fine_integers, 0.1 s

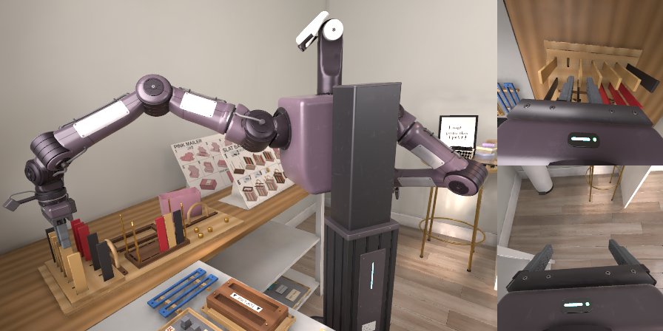R 322 -477 -5, 40 -55 -73, -81 -59 0, 110. L 125 785 147, 0 0 -100, 88 48 0, 24. Base. Camera -721 499 542, 92 -28 -27, -31 -95 -6
32240,-47718,-538,23578,-11994,9333,11000,12521,78512,14711,16055,26945,-40,2390,0,0,0

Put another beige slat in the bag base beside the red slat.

32247,-47719,-536,23586,-12004,9333,11000,12543,78435,13386,16074,26939,-25,2390,7,-1,0
